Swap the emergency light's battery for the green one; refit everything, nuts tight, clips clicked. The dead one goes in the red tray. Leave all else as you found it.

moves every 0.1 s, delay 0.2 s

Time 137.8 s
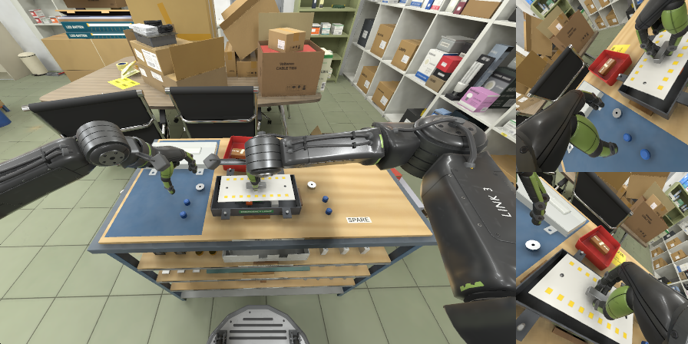C546 R500605337501600499497501600011t516532624i524558626m506558625r490542556l478542551e578549309 L447602340500600499462500407074t515495625i523409625m506405625r490460566l479461559e377562271 E500546

R500499497 L508509506501495500500i500509500m500512500e507504509
R500499496 L503503501t500498500m500505500e503503503
R501499497 Lt500498500m500504500e501501501
R502499498 Lt500501500m500501500
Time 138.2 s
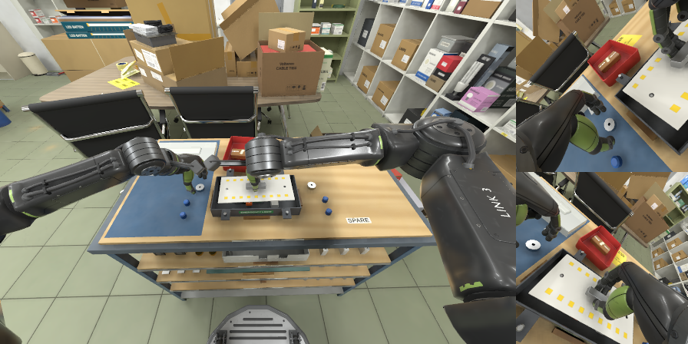C546 R500605337501600499496501600011t515532624i524558626m506558625r490542556l478542551e578550309 L453612345500600499476499403049t515485625i523422626m506420626r490460566l479461559e383567279 E500546

R503499500 L501498499t500496499i500503499m500504499
R502499501 Lt499500500i500501500m500501500
R502502501 Lt500493499i500503499m500503499r500500499l500500499
R501505500 Lt500499500i500499500m500499500r500500501l500501500
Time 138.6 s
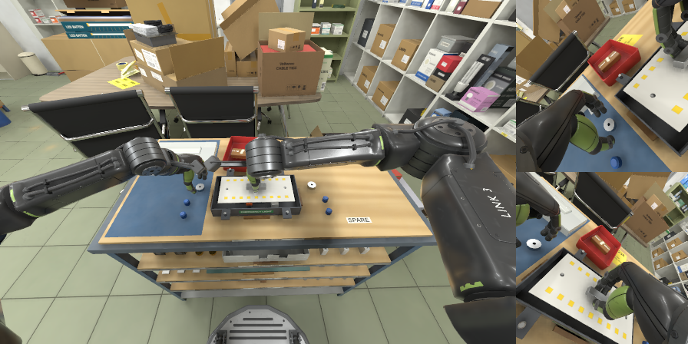C546 R500605336501600499496501600011t516532624i524558626m506558625r490542556l478542551e578550309 L453612346500600500476500403044t515484624i523425625m506424625r490460566l479461559e383567279 E500546

R501507499 Lr500500501
R501506499 Ll500500501
R500504499 Lt500502500
Lt500501500
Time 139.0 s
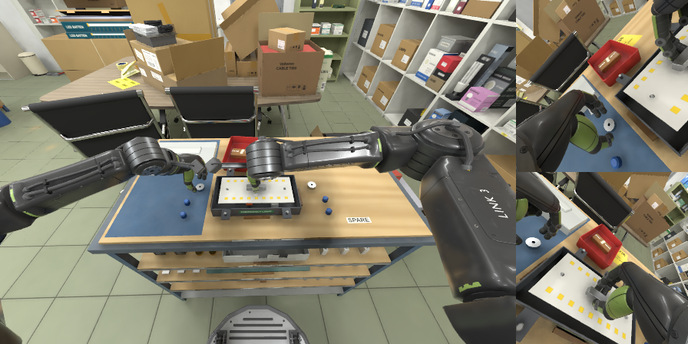C546 R500608337501600499496501600011t516532624i524558626m506558625r490542556l478542551e578551309 L453612346500600500476500403040t515480624i523426625m506425625r490460566l479461559e383567279 E500546

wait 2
R501500499t500509497i499495498m500496498
Rt500501500i500500501m500499500
Rt500498500i500502500m500502500
Rt500496500i500505500m500505500
Rt500491500i500513499m500512500r500499502l500499501
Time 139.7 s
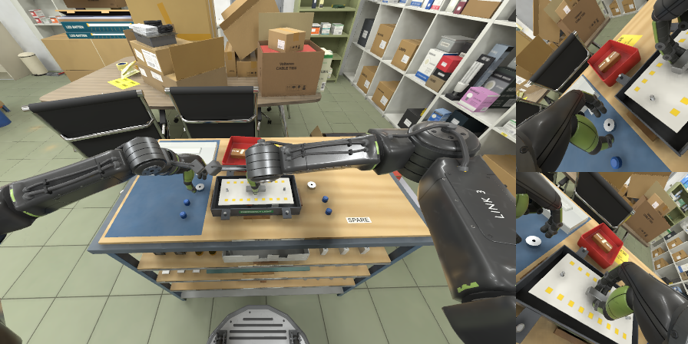C546 R500609337501600499496501600012t516531624i524558626m506558625r490542556l478542551e578552309 L453612346500600500476500403042t515482624i523425625m506425625r490460566l479461560e383567279 E500546

Rt500485499i501520499m500515500r500497503l501497503
Rt500485499i500519499r500498506l501498505
Rt500489499i499514499r500499504l500499503
Rt499500500i499504499r500500503l500500502
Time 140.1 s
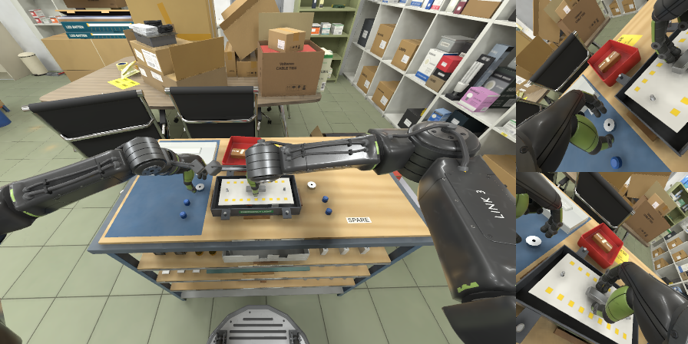C546 R500609337501600499496501600032t515523624i524570625m506570625r490541558l478540552e578552309 L453612346500600500476500403042t515482624i523425625m506425625r490460566l479461560e383567279 E500546

Rt500504501i500496501m500502501r500500502l500500502
R502493499i500493501r500500502
R502481499m500502501r500500502
R509477501500493500500t500501500r500500502l501500502
